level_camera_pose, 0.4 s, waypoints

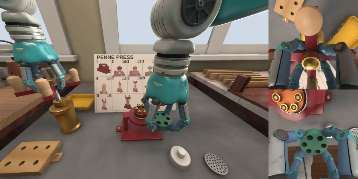R 67 177 167, 1 100 1, 72 0 -70, 44, tips 0 -28 122, 30 0 123, 0 29 122, -27 0 122. L -257 125 254, 1 100 0, -97 1 22, 29, tips 0 19 122, 23 0 122, 0 -23 122, -19 0 122. Base. Head 0 28. Camera 306, 0 47 88, 100 0 0
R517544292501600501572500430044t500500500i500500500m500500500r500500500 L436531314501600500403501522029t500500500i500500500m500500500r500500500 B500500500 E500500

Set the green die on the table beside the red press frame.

R494546284501600501572500430029t500535478i452500461m502453464r544500466 L436531313501600500403501522014t502473482i453495450m505547449r537492470
